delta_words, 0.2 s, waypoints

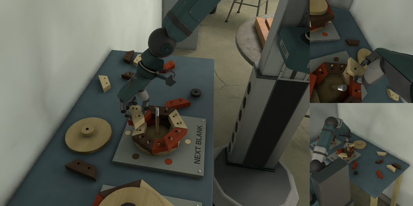R -62 508 526, 13 99 3, -96 13 -25, 17, tips 15 26 124, 15 69 125, 7 45 63. Base. Camera 631, -1 66 75, 100 1 0

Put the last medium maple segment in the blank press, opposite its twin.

R left 6 down 13 near 28 ccw 2 close 15t502526492i504475492m500500500 B500500500
